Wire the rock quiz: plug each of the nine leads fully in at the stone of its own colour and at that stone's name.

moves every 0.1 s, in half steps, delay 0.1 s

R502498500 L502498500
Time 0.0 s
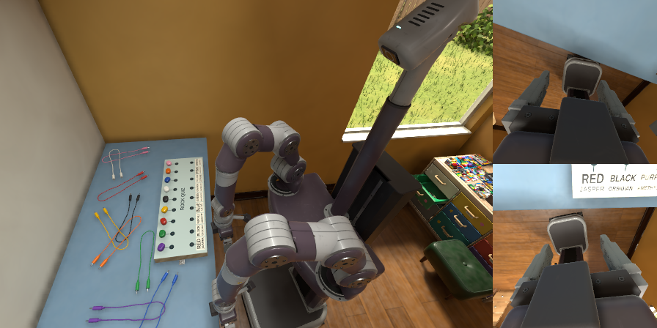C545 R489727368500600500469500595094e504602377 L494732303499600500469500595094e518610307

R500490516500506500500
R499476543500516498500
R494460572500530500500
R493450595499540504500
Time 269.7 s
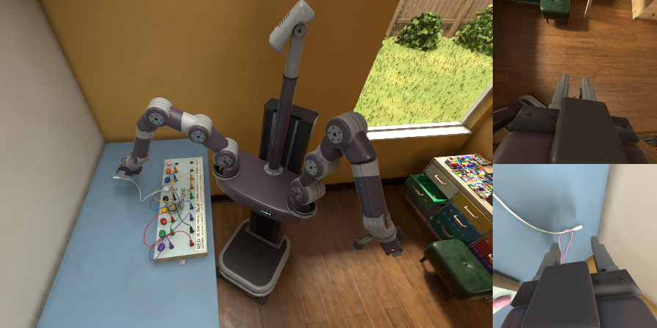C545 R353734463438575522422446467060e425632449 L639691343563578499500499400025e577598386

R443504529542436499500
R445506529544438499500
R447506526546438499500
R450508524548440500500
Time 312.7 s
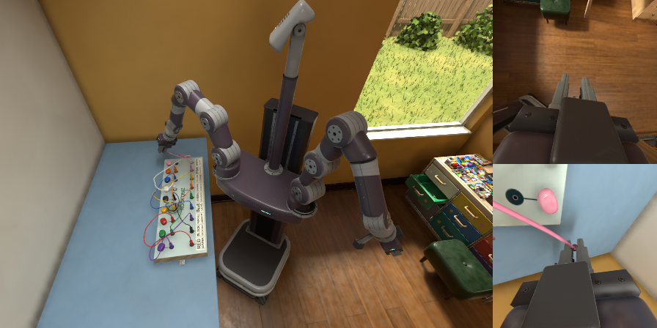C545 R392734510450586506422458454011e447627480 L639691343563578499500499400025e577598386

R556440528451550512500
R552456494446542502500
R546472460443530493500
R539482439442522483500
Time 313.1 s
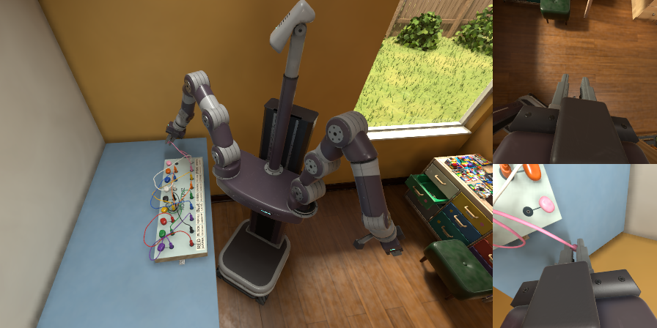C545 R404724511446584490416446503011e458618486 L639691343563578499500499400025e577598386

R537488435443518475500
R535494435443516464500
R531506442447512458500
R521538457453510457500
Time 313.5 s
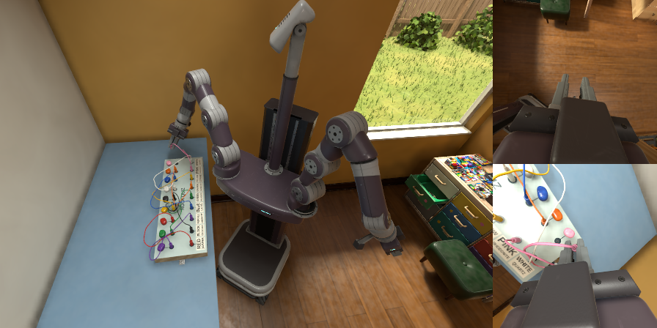C545 R411723498462584462409473530011e457618488 L639691343563578499500499400025e577598386

R511570475461508462500
R503574490473504473500
R500558496486500486500
R500530498495500495500
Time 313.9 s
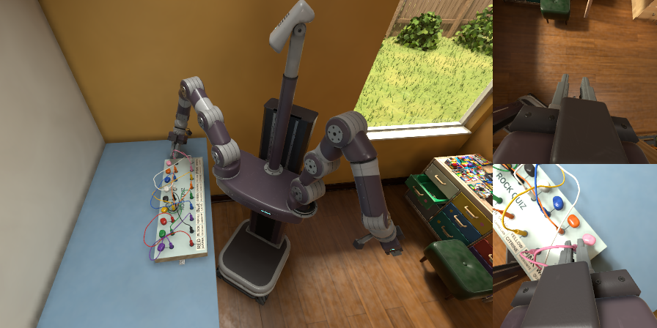C545 R412736495478580445407500536011e448632497 L639691344563578499500499400025e577598386

hold
hold
hold
hold
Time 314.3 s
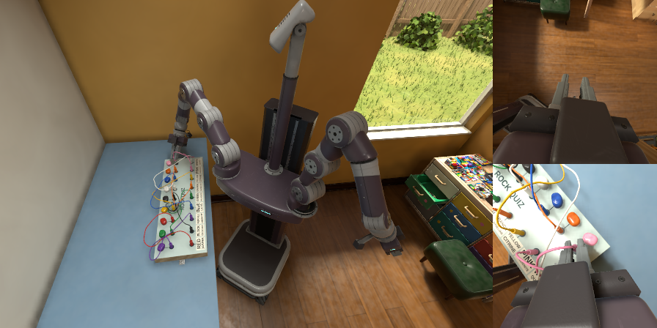C545 R412738495478580444407500536011e448633497 L639691343563578499500499400025e577598386

hold
R504508500496500502500
R506518499493500505500
R504520500
R502514500
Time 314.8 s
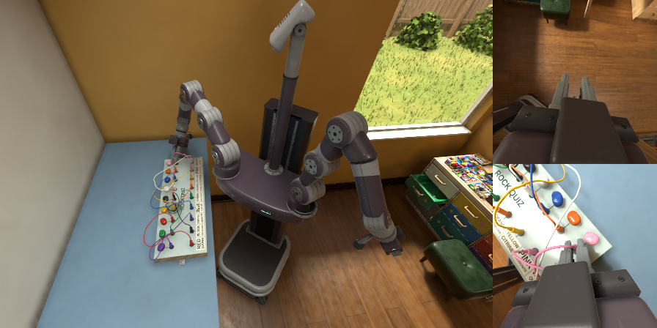C545 R413741495477578442407499536011e448637500 L639691343563578499500499400025e577598386

R502512498500500500500
R500510498
R500510498
R500510498
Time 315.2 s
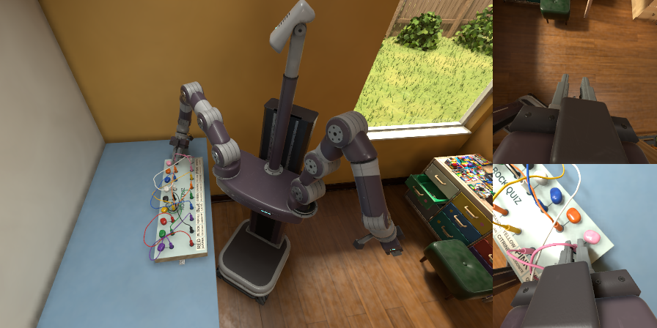C545 R413743495477578441407499536011e447639501 L639691343563578499500499400025e577598386

hold
hold
hold
R498512498
R498522498
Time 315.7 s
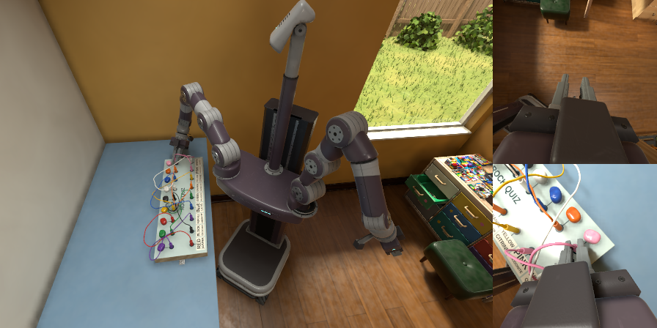C545 R413743495477577441407499536011e447640501 L639691343563578499500499400025e577598386

R498528498
R498532498
hold
R498524496
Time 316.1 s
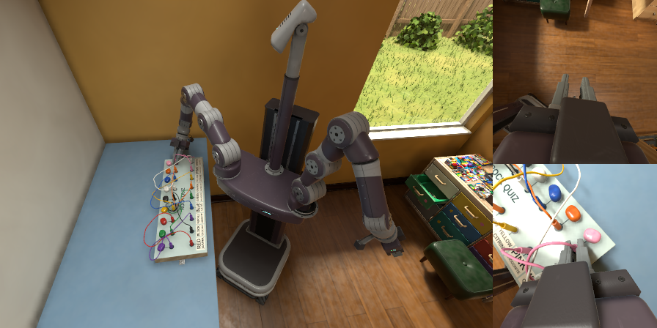C545 R413745496476576440407499536011e447642502 L640691343562578499500499400025e577598385

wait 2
R498528496
R498532496
R496502500500500500500
hold
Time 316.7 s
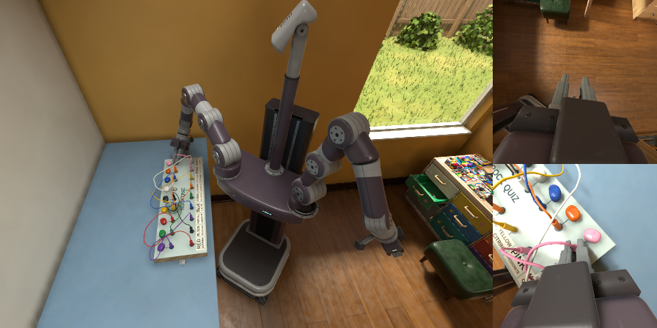C545 R413745496475576440407498536011e447642503 L640691343562578499500499400025e577598385

hold
hold
hold
hold
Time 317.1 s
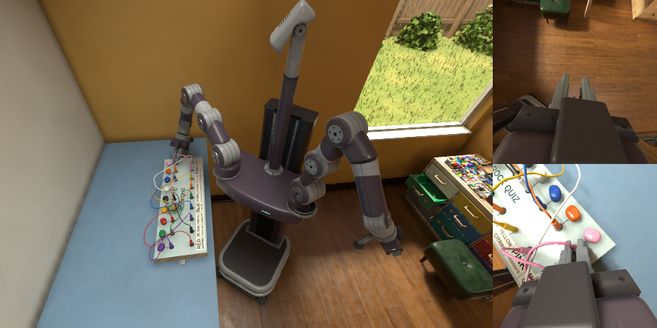C545 R413745496476576439407499536011e447642502 L639691343563578499500499400025e577598386

hold
R496502500502500500510
R496502500502500500509
hold
hold
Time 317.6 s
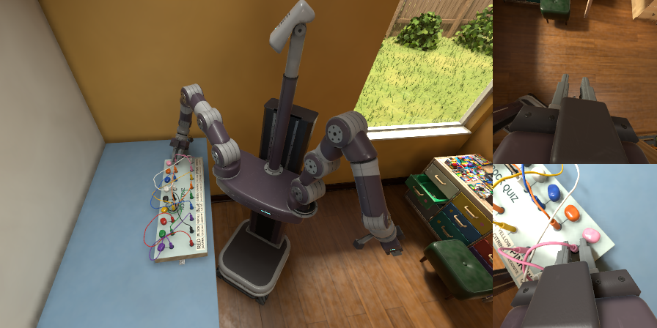C545 R412745496476576440407499536020e447642502 L639691343563578499500499400025e577598386

R502496498
R502486498
R500476498
R500478500
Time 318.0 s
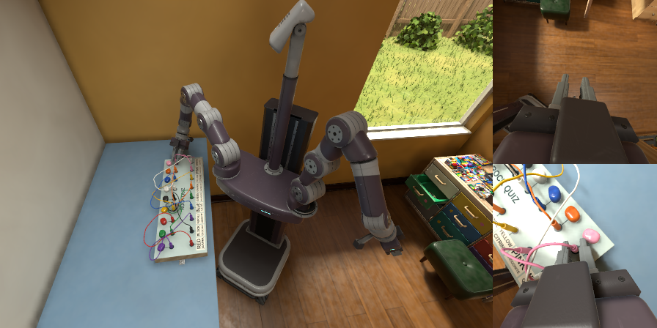C545 R413743496476576440407499536020e447640501 L639691343563578499500499400025e577598386

hold
hold
R500500498500500500480
hold
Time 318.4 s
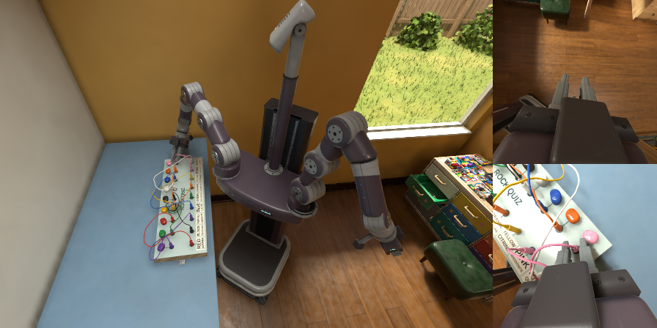C545 R413742496476576440407499536015e448639501 L639691343563578499500499400025e577598386

hold
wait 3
R498504498
R498508498
R498514498
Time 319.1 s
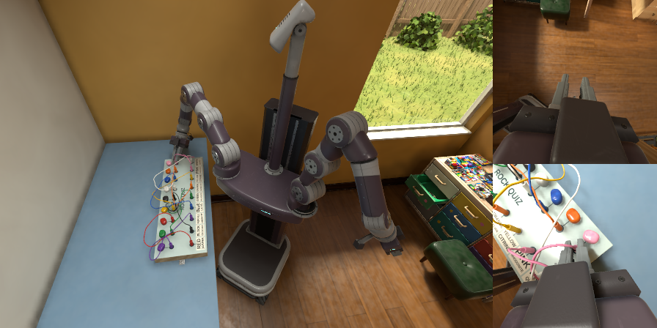C545 R413742496476576440407499536011e448639501 L639691343562578499500499400025e577598386

R498520498
R498526498
R496530498
hold
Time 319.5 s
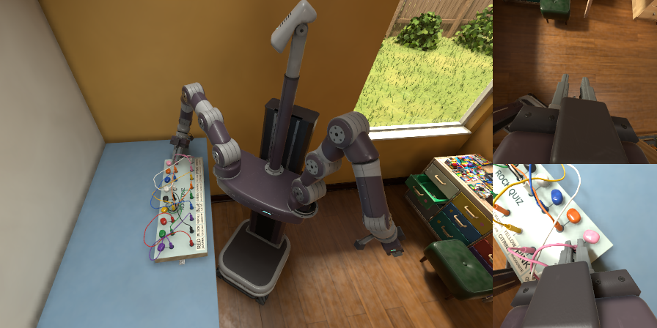C545 R413742496475575439407499536011e448641502 L640691343562578499500499400025e577598385

hold
hold
hold
R496512498
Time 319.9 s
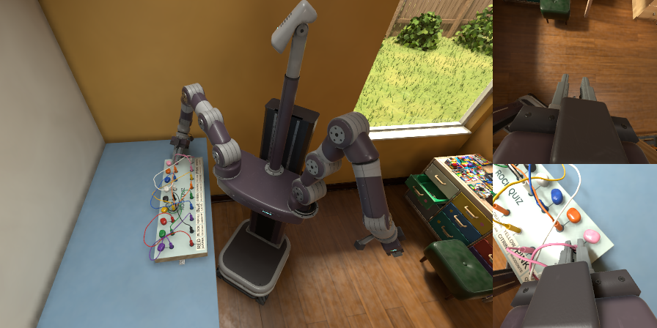C545 R413743496476575438407499536011e447641502 L640691343562578499500499400025e577598386

R496502498504500500514
R496500498
hold
hold
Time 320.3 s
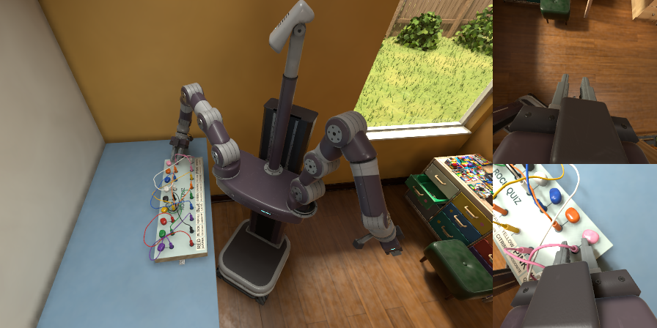C545 R412743496476576439407499536025e447640502 L639691344563578499500499400025e577598386

hold
hold
hold
R506480513
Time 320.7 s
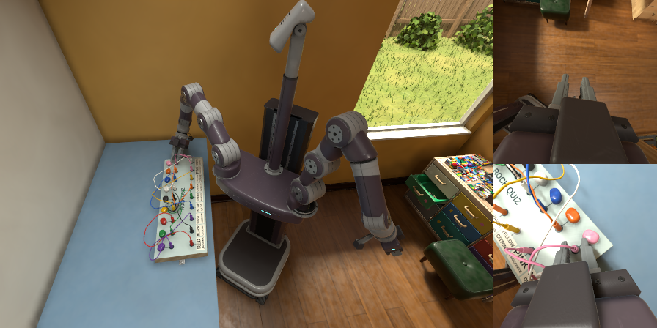C545 R413743496476576440407499536025e447640502 L639691343563578499500499400025e577598386

R511456527500500500505
R511430529 L502502498
R511412521500500500530
R507402511
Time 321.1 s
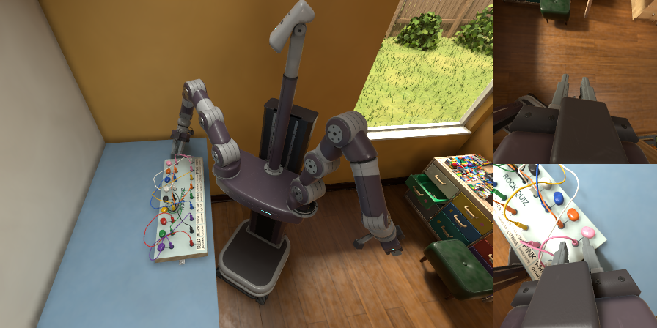C545 R415730501476576440407499536059e452632500 L639691344563578499500499400025e577598386

R505400505
R502402504
R500408502
R500426502
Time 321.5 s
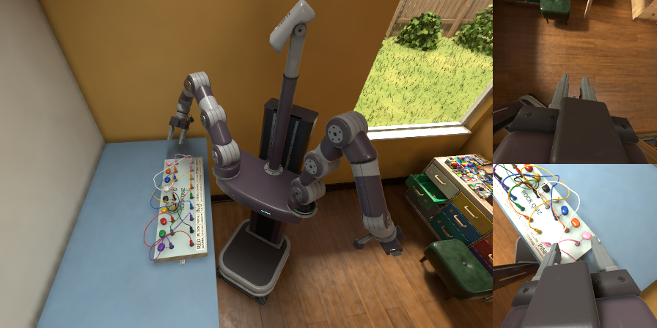C545 R415712503476576440407499536060e457623495 L639691343563578499500499400025e577598386

R502448500
R500474500
R500490498
R500498498
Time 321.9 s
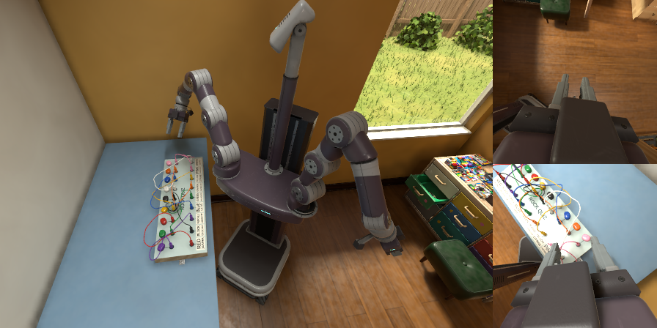C545 R416703503476576440407499536060e459619491 L639691343563578499500499400025e577598386

hold
R502500500502502500500
R518502512509510495500
R536502528517518490500
R546502535521524487500
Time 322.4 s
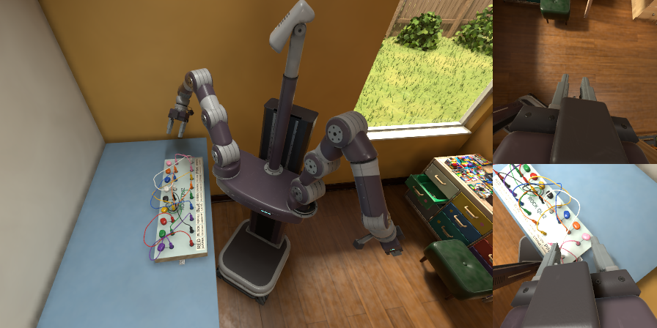C545 R418703505475579444409500540060e462616489 L639691343563578499500499400025e577598386

R548502535520524485500
R546502535522524485500
R545502537522524485500
R547502537521524487500
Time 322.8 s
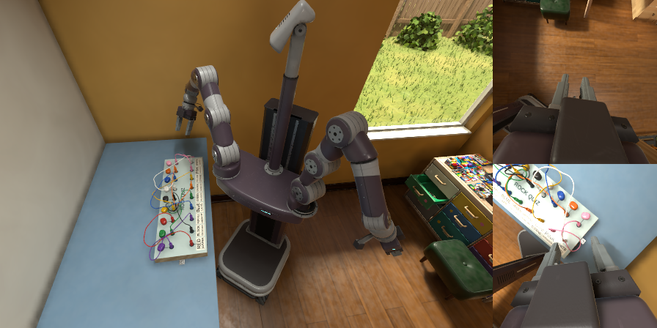C545 R428704513474589461417501556060e468611485 L639691343563578499500499400025e577598386

R544502533521522487500
R529500521513514490500
R511498507505504495500
R500500500
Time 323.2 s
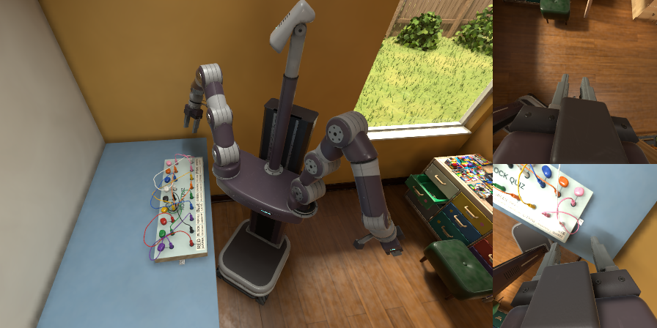C545 R435704519477594475425499566060e471609483 L639691343563578499500499400025e577598386

hold
hold
hold
hold
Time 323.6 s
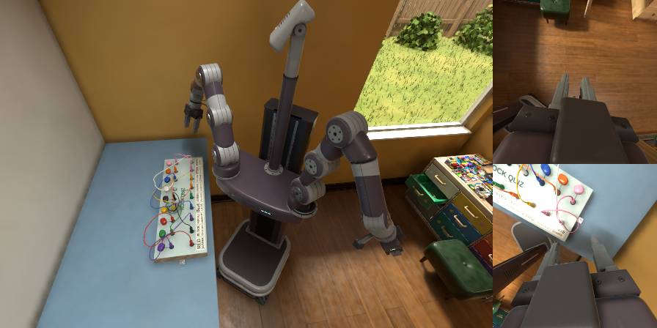C545 R435704519477594475425499566060e471609483 L639691343563578499500499400025e577598386

hold
hold
hold
hold
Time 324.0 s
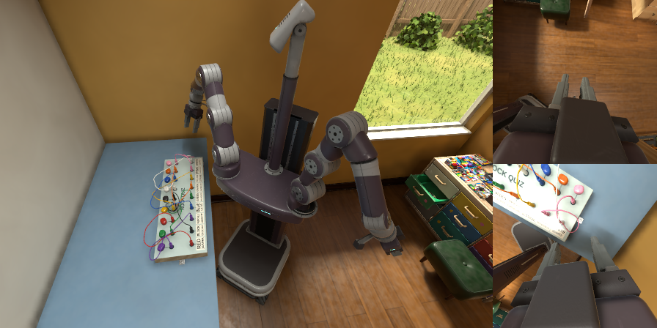C545 R435704519477594475425499566060e471609483 L639691343563578499500499400025e577598386

hold
hold
hold
hold
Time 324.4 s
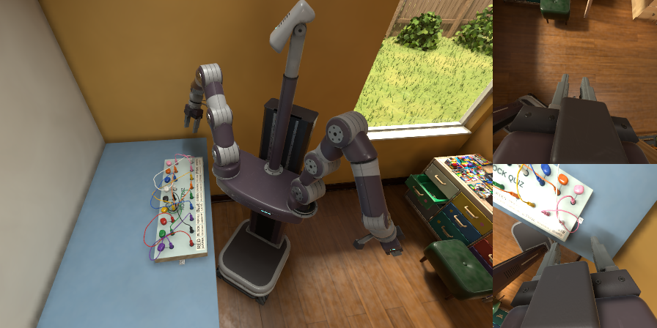C545 R435704519477594475425499566060e471609483 L639691343563578499500499400025e577598386

done
